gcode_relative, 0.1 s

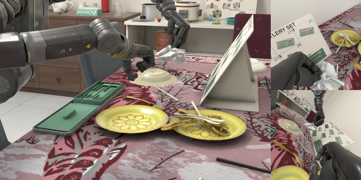R 459 -254 888, 21 27 -94, 57 74 34, 8, tips 18 31 107, 18 64 108, 6 43 74, -10 40 66, -21 39 60. L 582 25 922, -18 -26 -95, -88 48 3, 0, tips 15 -41 125, 24 -50 126, 3 -46 125, -10 -43 56, -22 -42 51. Base. Camera 479 -1302 1197, -3 95 -32, 100 3 -1

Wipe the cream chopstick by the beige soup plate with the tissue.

T1 G91 G1 X0.0 Y0.0 Z0.0 A0.0 B0.0 C0.0 S7.6
T2 G91 G1 X-0.7 Y21.6 Z5.5 A-1.4 B0.1 C1.9 S0.0
